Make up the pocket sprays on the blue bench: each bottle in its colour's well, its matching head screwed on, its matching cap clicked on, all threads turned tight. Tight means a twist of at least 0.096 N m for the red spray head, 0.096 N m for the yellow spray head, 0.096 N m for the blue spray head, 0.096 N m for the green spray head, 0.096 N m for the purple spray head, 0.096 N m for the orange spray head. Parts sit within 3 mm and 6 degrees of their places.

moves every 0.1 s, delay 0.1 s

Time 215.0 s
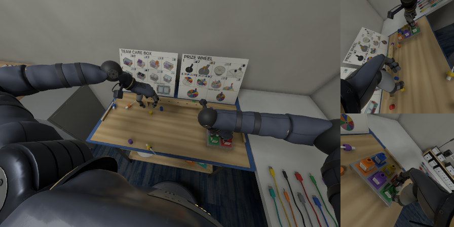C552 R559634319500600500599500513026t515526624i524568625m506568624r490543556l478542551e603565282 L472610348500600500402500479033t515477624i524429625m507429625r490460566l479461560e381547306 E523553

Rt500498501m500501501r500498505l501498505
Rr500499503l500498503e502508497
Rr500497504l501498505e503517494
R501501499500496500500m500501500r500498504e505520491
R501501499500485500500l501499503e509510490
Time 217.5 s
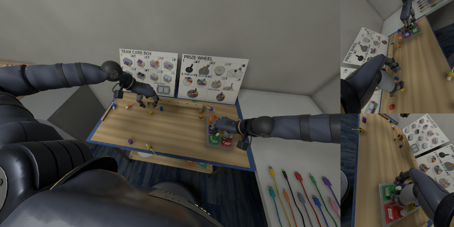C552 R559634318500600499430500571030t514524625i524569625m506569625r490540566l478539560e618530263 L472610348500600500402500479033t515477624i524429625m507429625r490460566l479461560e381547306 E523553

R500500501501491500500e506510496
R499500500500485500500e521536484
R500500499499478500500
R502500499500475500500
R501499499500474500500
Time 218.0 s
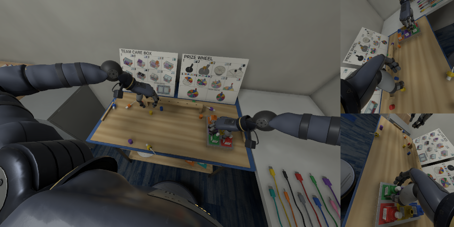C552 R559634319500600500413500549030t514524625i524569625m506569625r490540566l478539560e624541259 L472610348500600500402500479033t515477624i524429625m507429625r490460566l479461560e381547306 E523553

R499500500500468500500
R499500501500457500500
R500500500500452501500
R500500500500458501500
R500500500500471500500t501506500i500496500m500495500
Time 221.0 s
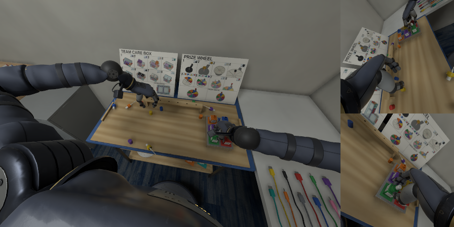C552 R559634318499600500521500598016t511533623i525563625m506564624r490543556l478542551e625562257 L472610348500600500402500479033t515477624i524429625m507429625r490460566l479461560e381547306 E523553

R500500501500557499500e465522540
R500500500499557499500t514526490i497487496m500486494e463517538
R500500500499555499500e464502537
R499499500499546499500t519522492i496488496m500489495e469488532
R499499500499533499500t517520493i496485495m499494499e480482522
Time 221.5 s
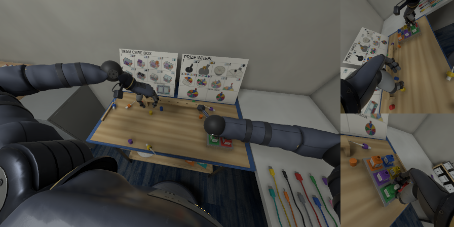C552 R560634318499600501594500534006t508538622i525564625m506555621r490543556l478542551e609571276 L472610348500600500402500479033t515477624i524429625m507429625r490460566l479461560e381547306 E523553

R499499502499517500500t508516495i497488497
Rt507512496i499489497m500501501
Rt507509498i499490498m501501501
Rt507506499i499492498m501502501
Rt507502501i499495499m500504503
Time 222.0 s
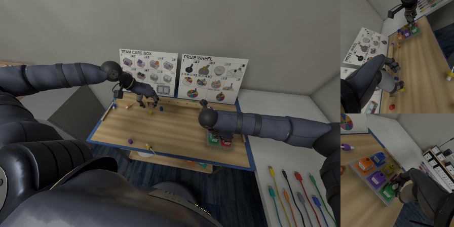C552 R559634318500600500599500513004t509539622i524563626m506554622r490543556l478542551e603567281 L472610348500600500402500479033t515477624i524429625m507429625r490460566l479461560e381547306 E523553

Rt507500501m500504502r500499501l501500501 L500500500500500499500
Rt507500501i499496499m500504502r500499502l501499502 L503498499500501498500
Rt507500500r500499503l501499503 L507496499500503496500
Rt507500500i499497499r500499504l500499503 L510494498500504494500
Rm500501500r500499504l500499503 L513492497500504491500
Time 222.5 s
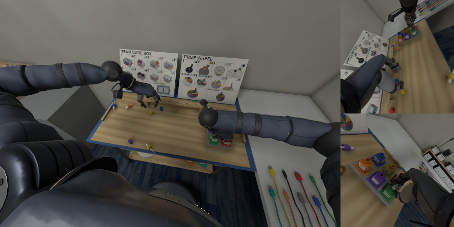C552 R560634318500600500599500513010t508536623i524563626m506559625r490542558l479541553e603567281 L474609348504600501402504481033t515477624i524429625m507429625r490460566l479461560e381547306 E523553

R499501502t507500501r500499503l500499503 L516490497500505489500
Ri500498500r500499502 L517488497501505488500
Rr500499502l501499502 L519484498502505486500
L520481499503504485500
L521478502504502483500
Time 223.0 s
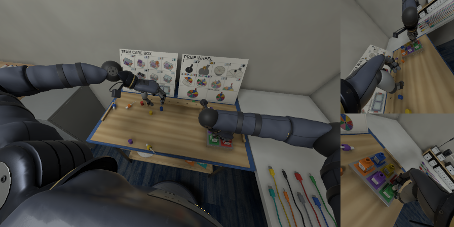C552 R560634318500600500599500513012t508534624i524562626m506560625r490540563l479539557e603567281 L484601346525597502404525490033t515477624i524429625m507429625r490460566l479461560e381548306 E523553

Rt506501500r500500501l500500501 L520477505505501482500
L518475509506499482500
L516473513506496482500
L514473516506494483500
Rr500500501 L510475520507491485500
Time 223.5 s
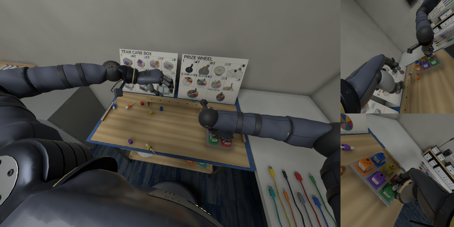C552 R560634318500600500599500513012t508534624i524562626m506560625r490540564l479539558e603567281 L495587350554583512417555493033t515477624i524429625m507429625r490460566l479461560e381550306 E523553

L506477524507488487500
L501481527506486489500
L497486529505485492500
L492492529504483496500
L489498528503483499500e500499499
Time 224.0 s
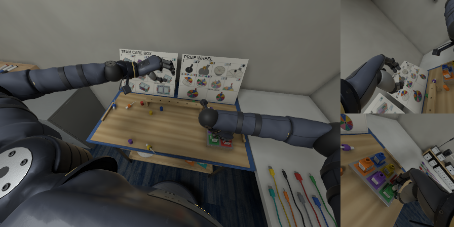C552 R560634318500600500599500513012t508534624i524562626m506560625r490540565l479539558e603567281 L497577365563569535432571482033t515477624i524429625m507429625r490460566l479461560e381552306 E523553

L486504526501483503500e500497499
L483512523498484507500e499502500
Re499501500 L481519518495486510500e499507499
Re498496502 L481525512493489513500e499507499
L482527506492492514500e500503499
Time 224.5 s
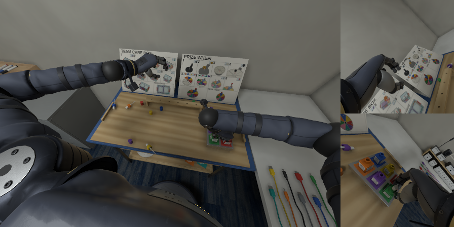C552 R560634318500600500599500513012t509534624i524562626m506560625r490540565l479539558e603567281 L487582377544576548433563461033t515477624i524429625m507429625r490460566l479461560e381553306 E523553

L483528499492496515500e500502499
L484529492490499516500e500501499
L486528487489502516500e500501499
L488526483488505515500e500501500
L489524479488508514500e500502499
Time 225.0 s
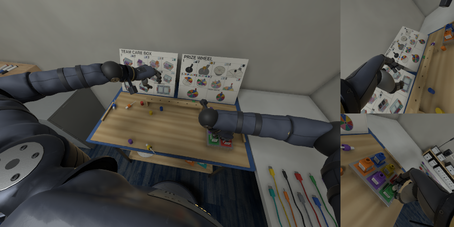C552 R560634318500600500599500513012t508534624i524562626m506560625r490540565l479539558e603566281 L478598373518592534420534450033t515477624i524429625m507429625r490460566l479461560e381554305 E523553

L491521476488510512500e500502499
L493517475489511510500e500501500
L495513476490511508500e500501499
L496510477490511506500e500501500
L497508478491511505500e501502500
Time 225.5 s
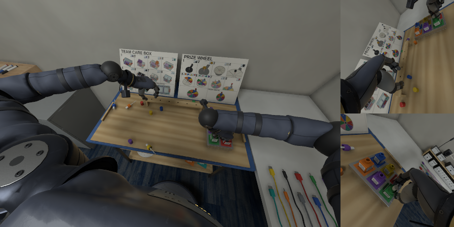C552 R560634318500600500599500513012t508534624i524562626m506560625r490540565l479539558e603566281 L473607359504599514408509462033t515477624i524429625m507429625r490460566l479461560e380555305 E523553

L498506481493510504500
L498504484494509503500
L499502488495507501500
L499501491496505500500
L499501495497503501500
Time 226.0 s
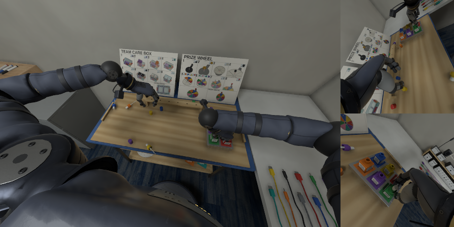C552 R560634318500600500599500513012t508534624i524562626m506560625r490540565l479539558e603566281 L472609349501600502403501477033t515477624i524429625m507429625r490460566l479461560e380555305 E523553

L500501498
hold
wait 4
L500500502
hold
hold
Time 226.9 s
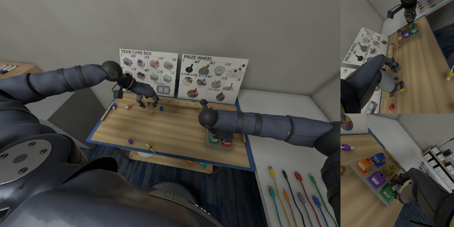C552 R560634318500600500599500513012t508534624i524562626m506560625r490540565l479539558e603566281 L472610348500600500402500479033t515477624i524429625m507429625r490460566l479461560e381555305 E523553

L500501501
hold
Lt500503501i500498501m499497500
R499500501t502500500i500499500
R500500500500500500500t500499500i500501500e499493502 L500500501500501500500t500502500
R500500500t500498500i500502500m500502500e498491503 Lm500499500
Rt501497500i500503500m500504500e499489503
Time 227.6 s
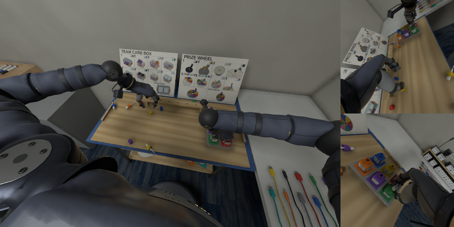C552 R560634318500600501599500512013t508533624i524563626m506560625r490540565l479539558e603565281 L472610349500600500402500480038t515480624i524427626m506426625r490460566l479461560e381556305 E523553

Rt501496500i500505500m500505500 L508502502500498499500
R500499500500501500500t504491500i500507499m500508500 L518504505500494499500
R501491500t506491501r500500501l500500501 L531507508500490500500
R501481500499499500500t505495501i500503500m500505501e505496497 L540509512500487500500
R504474498499494500500e509490494 L547511514500486500500
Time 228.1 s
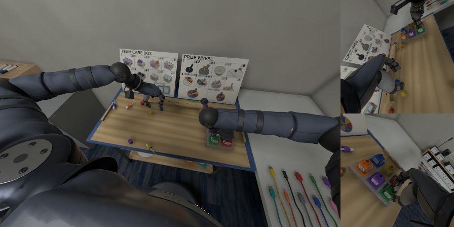C552 R560631318500600501599500512031t512523624i524570625m506569625r490540565l479539559e603562282 L482612351500600500405500470039t515480624i524427626m506426625r490460566l479461560e385557311 E523553

R508473495500489500500t502500500m500501500e514483490 L551512515500485500500
R514478492500481500500e523477482 L553512515500484500500
R520487488500473500500t501500500 L554512515501483500500
R524492486500468500500 L554512515501483500500
R524493486500467500500 L554512515501483500500
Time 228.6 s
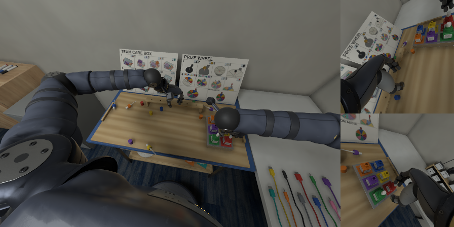C552 R567621314500600501590500544032t515523624i524571626m506570625r490540566l478539559e613554274 L509619359500600499417500444039t515480624i524427626m506426625r490460566l479461560e407565329 E523553

R524492486500467500500 L554512516501483500500
R524492485500467500500e534486439 L553512516501484500500
R524493485500467500500e529487434 L553512516501484500500
R524493486500467500500 L553512515501483500500
R524492486500467500500 L553512516501483500500
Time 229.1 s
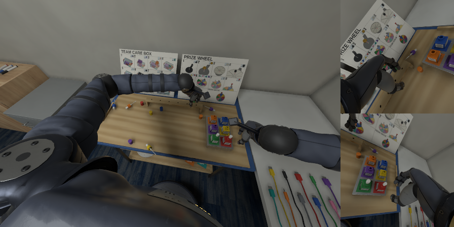C552 R579617307500600500548500588032t515523624i524571626m506570625r490540566l479539559e631546245 L537625368500600499438499422039t515480624i524427626m506426625r490460566l479461560e438573339 E523553

R524492486499467500500 L553512516501483500500
R523493486499468500500 L551512515501484500500
R522494487500469501500 L547512514501485500500
R521493488500469501500 L539512513501488500500
R521493488500470500500 L528513509501491500500
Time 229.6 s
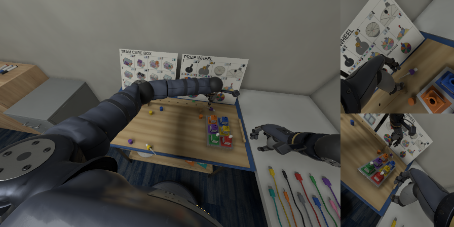C552 R591613300499600499492501600032t515523624i524571626m506570625r490540566l479539559e636547211 L564632376500600499462499407039t515480624i524427626m506426625r490460566l479461560e472577336 E523553

R520493489501473500500 L517514506501494500500
R516494491501476500500 L507513503
R512495493500480500500 L501510502
R508497495500486500500 L499506501500500499500
R505499497500492500500
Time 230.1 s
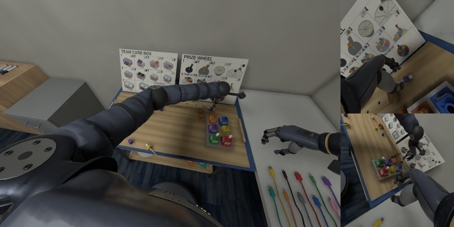C552 R600610295499600500451500587032t515523624i524571626m506570625r490540566l479539559e634550199 L570638378500600500469500405039t515480624i524427626m506426625r490460566l479461560e485579330 E523553

R502500498
L500500500
R500500499500499499500
R500500500
hold
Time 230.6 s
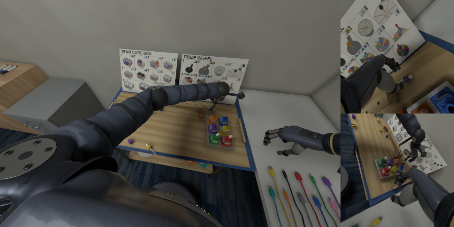C552 R601610294500600500446500584032t515523624i524571626m506570625r490540566l479539559e634550199 L570638378501600500469500405039t515480624i524427626m506426625r490460566l479461560e485579330 E523553

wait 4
L499499500
hold
hold
hold
L499509499e502501500
L498519499500500501500
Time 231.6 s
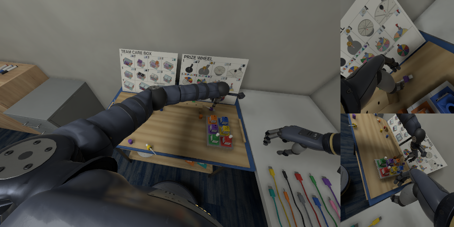C552 R601610294500600500446500584032t515523624i524571626m506570625r490540566l479539559e634550199 L570638378501600500469500405039t515480624i524427626m506426625r490460566l479461560e485579330 E523553

L498525500
L498524500
L499518500
L500511499t500496500i500506500m500504500
L500505500501499500500t500488500i500512500m500512500
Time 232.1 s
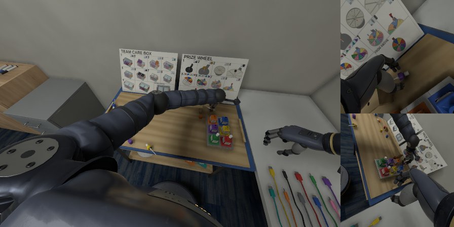C552 R601610294500600500446500584032t515523624i524571626m506570625r490540566l479539559e634550199 L569649378500600500469499405039t515480624i524427626m506426625r490460566l479461560e487583327 E523553

L500502500i500507499m500512500
L500501500500499500500t500496500i499506499m500505500
Li499504499
Lt501494498i499506499m500503498r500500498l500499498
L500500500500501500500t502487496i499507498m500505497r500500497l500500497
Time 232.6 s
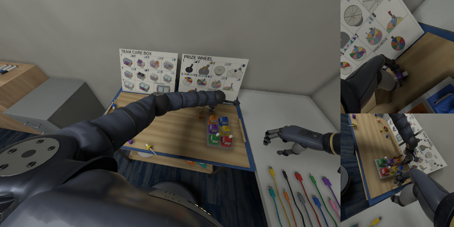C552 R601610294500600500446500584032t515523624i524571626m506570625r490540566l479539559e634550199 L569650378500600500470500405022t515473625i524436625m506435626r490460566l479461560e487584327 E523553

Lt502485496i499507498m500505498l501500497
Li499508498m500506498r500500497l501500497
Li499509498r500500497
Ll500500498
Li498511497r500500497l500500498
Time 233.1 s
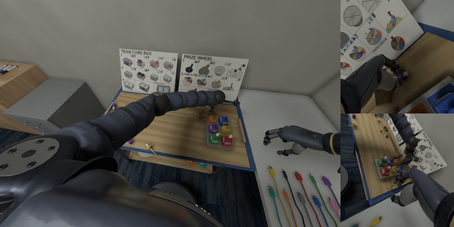C552 R601610294500600500446500584032t515523624i524571626m506570625r490540566l479539559e634550199 L569650378500600500469500405018t515470624i524436626m506438624r490460562l479461555e487584327 E523553

hold
R499499501500499501500t500505500i500495500m500496500 L499498500r500500497l500499498
R494498505503495502500i500494500 L500489500
R488496511507490504500t500505500m500496500 L500479498500500499500
R481494516510484507500t501508498i499496499m500497499 L496472492500499494500r499499499l500499499
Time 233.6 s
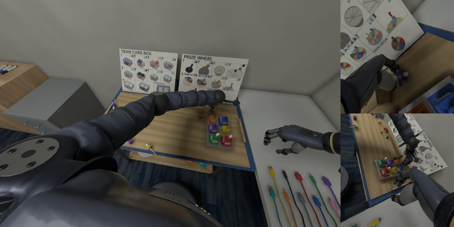C552 R600609295499600502444498583026t515526625i524567626m506567625r490540566l479539559e634550199 L569649378500600500469500405018t514470624i524437626m506438624r491460558l479460553e487583327 E523553

R477493521513480509500t500501500i500499500m500499500e503496521 L491470485501498488500e462496519
R475492524515479509500e503496527 L485474476501497481500
R475492525515478509500m500500501e504502528 L481479469501496476500m500503499r500499499l500499499
R473492525516477510500e502509535 L479482464500496472500
R472493526517475511500e501517538 L479480461501496469500e465515500
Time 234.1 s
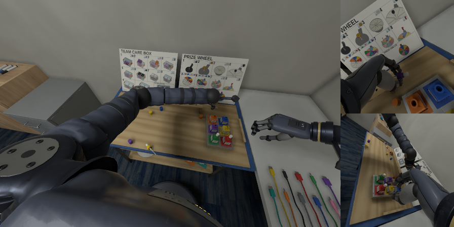C552 R588606307480596521421472555021t515529624i524564626m506565625r490540566l479539559e636549211 L565635368525597503475510404018t514470624i524437626m506438624r490459557l478459552e466584335 E523553

R472492528517474511500e498528542 L478481459501495468500t504487497r500498499e445535485
R472492529517474512500e494536545 L478481460501496468500e449544473
R472493528517475511500e489540546 L478483461501496469500e456542468
R472493527516477510500e483540547 L481481462501496469500e464534468
R475500522512482508500e482535539 L484485466501496473500
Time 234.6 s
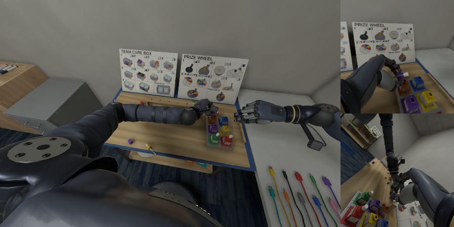C552 R572601322449580531416446503021t515529625i524564626m506565625r490540566l479539559e634564234 L556623348572569510492522403018t515470624i524437626m506438625r490457556l478458551e439601326 E523553

R479509517507489505500e483529528 L487488472501497478500
R484512511503496502500e488521516 L491491480500498484500
R490510506e493514507 L494495487500499489500
R495506502e496509502 L497497493
Re498506499 L499499497500500498500
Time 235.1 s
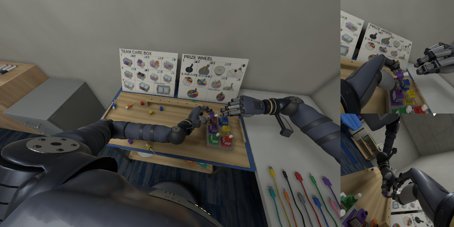C552 R562604330437572530422440481021t515529625i524564626m506565625r490540566l479539559e626577247 L550615335591539515505523403018t515470624i524437626m506438625r490457556l478458551e429612314 E523553

R499501501 L500500499500500499500
hold
hold
hold
hold
R498506501502499503500e495512501
